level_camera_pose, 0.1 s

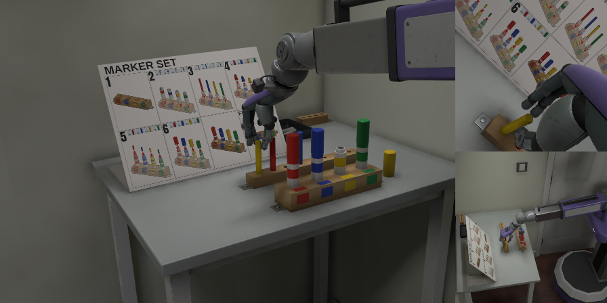R 50 324 979, 0 100 0, -56 0 83, 23, tips 15 29 122, 24 68 123, 6 66 123, -9 31 78, -18 32 70. Base. Camera 425, -2 33 94, 100 5 0
R513581495500600500444500583023t500500500i500500500m500500500r500500500l500500500 B500500500

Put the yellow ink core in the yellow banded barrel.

R513583495500600501444499583020t500501500i500499500m500499500r501499498l500499499
